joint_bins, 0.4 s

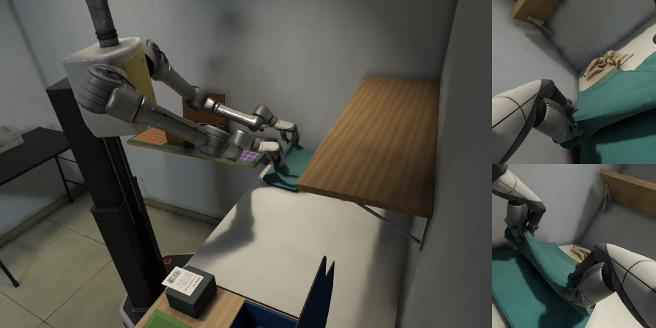R joints 55 -8 -105 55 -1 -66 125, 602 223 109, 32 13 -94, 95 -5 32, 4, tips 16 35 135, 25 54 136, 6 56 138, -12 50 130. L joints 16 41 -34 78 22 -21 22, 688 384 109, 30 -2 -95, -92 26 -30, 3, tips 16 -36 136, 25 -55 136, 5 -56 138, -11 -51 131. Torso joints 917. Base. Camera 547 -1093 904, -7 85 -52, 100 2 -10

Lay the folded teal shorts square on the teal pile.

127 127 127 127 127 128 129 0 128 128 128 128 128 128 128 128 128 128 128 128 127 128 128 128 128 129 128 0 128 128 128 128 128 128 128 128 128 128 128 128 128 128 128 128
